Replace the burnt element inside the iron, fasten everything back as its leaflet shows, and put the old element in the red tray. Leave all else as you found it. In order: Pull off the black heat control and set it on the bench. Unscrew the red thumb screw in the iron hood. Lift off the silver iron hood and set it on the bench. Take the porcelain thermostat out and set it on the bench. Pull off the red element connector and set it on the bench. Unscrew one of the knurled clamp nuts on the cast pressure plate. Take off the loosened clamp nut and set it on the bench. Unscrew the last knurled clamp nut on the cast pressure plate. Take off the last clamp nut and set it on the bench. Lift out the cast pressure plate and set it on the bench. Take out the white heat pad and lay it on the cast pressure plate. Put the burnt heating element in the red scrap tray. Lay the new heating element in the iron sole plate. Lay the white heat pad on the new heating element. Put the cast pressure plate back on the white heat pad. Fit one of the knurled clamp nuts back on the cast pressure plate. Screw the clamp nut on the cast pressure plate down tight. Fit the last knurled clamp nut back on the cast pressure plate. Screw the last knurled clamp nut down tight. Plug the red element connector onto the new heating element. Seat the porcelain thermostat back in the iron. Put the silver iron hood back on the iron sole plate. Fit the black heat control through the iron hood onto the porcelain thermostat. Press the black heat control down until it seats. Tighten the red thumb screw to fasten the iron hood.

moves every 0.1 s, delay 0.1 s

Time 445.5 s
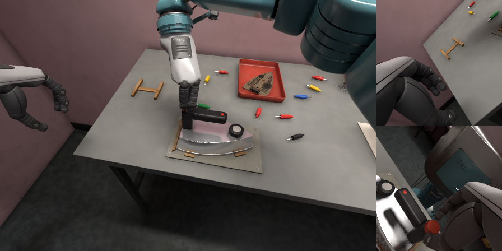C550 R502567326500600500515500401018t515524624i515570625m506544574e551518310 L433565314500600500479500402038t515480624i523427625m506427626e373537245

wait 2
R500501501t500505500i500495500
R500502501500500499500e497499499
R500502500i500495500e498496498
Rt500499500i500495500e500498499
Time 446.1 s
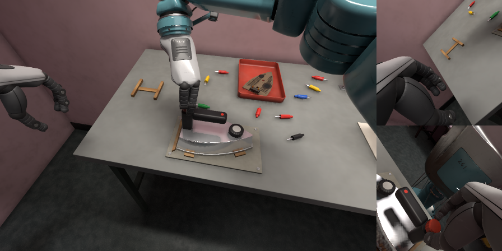C550 R502568326500600500516500401013t515527624i515566625m506544574e550518309 L433565314500600500479500402038t515480624i523427625m506427626e373537245

R500501500500502500500i500495500
R500501500500507500500t500505499i500495499
R500501500500525500500t501512497i502490496m500500497
R500501501500544500500t501517496i502485495
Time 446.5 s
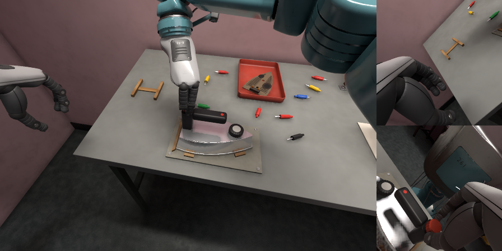C550 R502568326501600500507500400012t515527624i515564626m506544574e554518310 L433565314500600500479500402038t515480624i523427625m506427626e373537245

R500500501500554501500i502486495m500500497e556507503
R500499501500557501500t502515496m500500497
R500500501500557501500t502514496m500500497e558494491
R500500501500557500500m500500497
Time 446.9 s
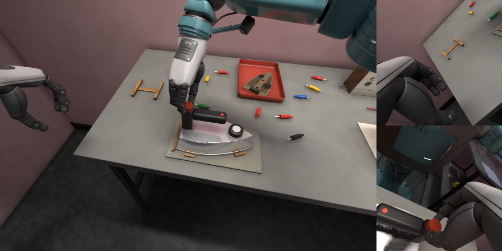C550 R502568326501600500435501424010t515529624i515564625m507544570e577518310 L433566314500600500479500402038t515480624i523427625m506427626e373537245

R501499501500557500500e543475481
R501499501500556501500m500500497
R501499500500552501500e516456475
R500500500501548501500
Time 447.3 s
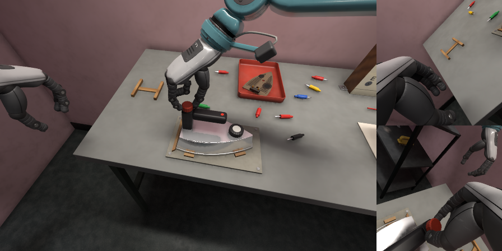C550 R502568326501600499400501495010t515529624i515564625m507544567e590505301 L433565314500600500479500402038t515480624i523427625m506427626e373537245

R500500500501541501500m500500497
R500499500500530501500e472449472
R500499500500523500500
R500499500500521500500m500501499
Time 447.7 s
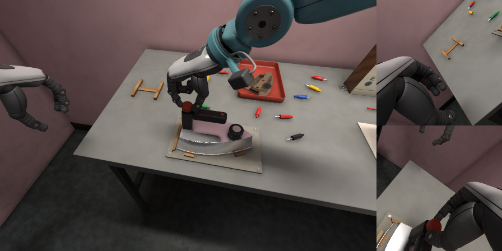C550 R502568326500600499411500546010t515529624i515564625m507544564e579483289 L433565314500600500479500402038t515480624i523427625m506427626e373537245

R501499500500520500500e459468472
R501499500500520500500e467479478
R501499500500523499500e473486482
R501499500500526500500e478491487
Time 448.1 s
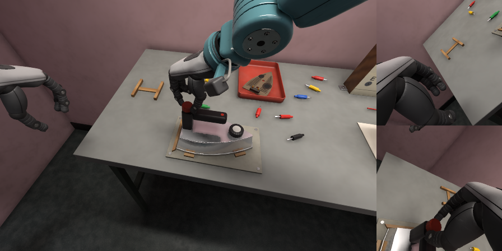C550 R502568326500600499429500570010t515529624i515564625m507545563e565473280 L433566314500600500479500402038t515480624i523427625m506427626e373537245

R500499500501527500500e487496494
R501499500501528500500e494501502
R500500500500536500500e494507510
R500499500500547500500e488513517
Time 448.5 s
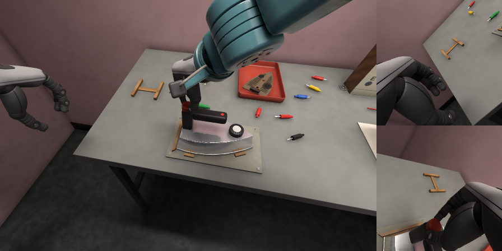C550 R502568326500600500462500593010t516529624i515564625m507545563e561473280 L433565314500600500479500402038t515480624i523427625m506427626e373537245

R500499500500554500500e483520525
R500499500500556500500e480527530
R500499500500557500500e478535533
R500499500500557500500e479541533
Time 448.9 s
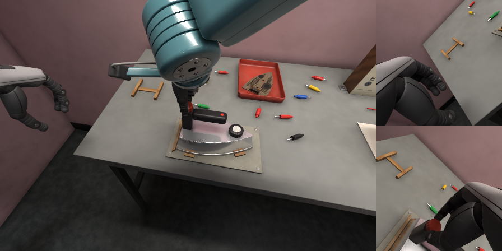C550 R502569326499600500538500592010t516529624i515564625m507545563e553484292 L433566314499600500479500402038t515480624i523427625m506427626e373537245

R500499500500556500500e480547532
R500499500500555499500e481551529
R501499499499540499500e488539520
R501499499500518499500
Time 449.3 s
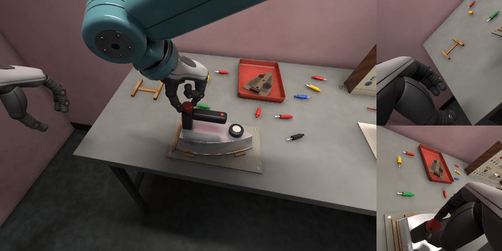C550 R502568326500600500593500537010t515529624i515564625m507545563e546503303 L433565314499600500479500402038t515480624i523427625m506427626e373536245

R501499499500504500500
hold
hold
R500499500t500509498i502490498
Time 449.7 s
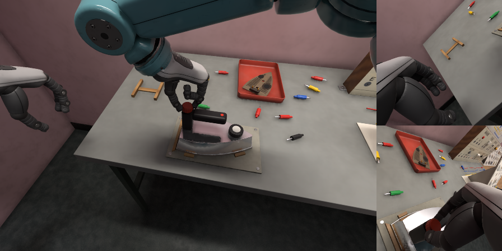C550 R502569326500600500595500530010t516529624i515564625m507545563e546504303 L433566314500600500479500402038t515480624i523427625m506427626e373537245

Rt500502500i500498500e502504502
R500497500500498500500t500499500i500501500
R500496500500493500500t500499500i500501500
R500496500501474500500t500498499i500502499e513487497
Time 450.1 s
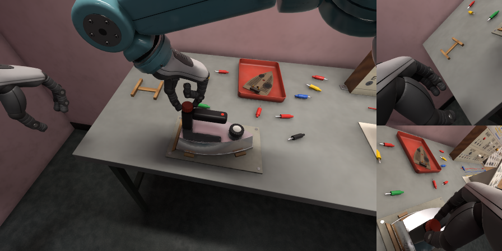C550 R502567326500600500595500532013t516527624i515565625m507545563e546504303 L433565314500600500479500402038t515480624i523427625m506427626e373537245

R500499500500455500500t500498500i500502500e524484497
R501500500500446500500i500503500
R501501500500444500500t500498500i500502500m500499502
R500500500500444500500m500499506e547498500
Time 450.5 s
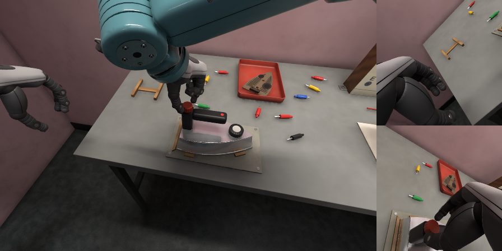C550 R502567326500600500548500588017t515525624i515568625m507545563e560500303 L433566314500600500479500402038t515480624i523427625m506427626e373537245

R500499500500444500500t500499500i500501500m500498507
R500500500499444500500m500499507e556509498
R500501500499444500500m500500503
R500500500499446501500m500500502
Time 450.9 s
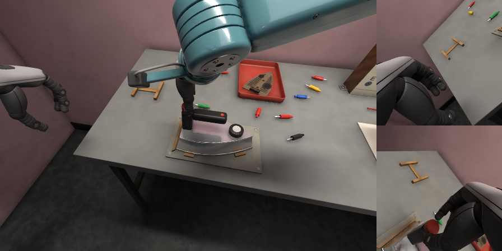C550 R502568326501600500468500595017t515524624i515569625m507543571e582503303 L433566314500600501479500402038t515480624i523427625m506427626e373537245

R501500501499448501500m499500502e540521495
R501500501500452501500
R500500501500455501500m500500502
R500500501499456500500m500501502
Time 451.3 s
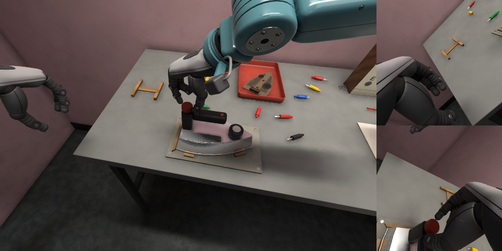C550 R502567326501600500414500550017t515524624i515570625m506543573e595512302 L433566314500600500479500402038t515480624i523427625m506427626e373537245

R500500502499455500500e501539511
R500501501500453500500
R500502500500450500500
R499500500500446500500
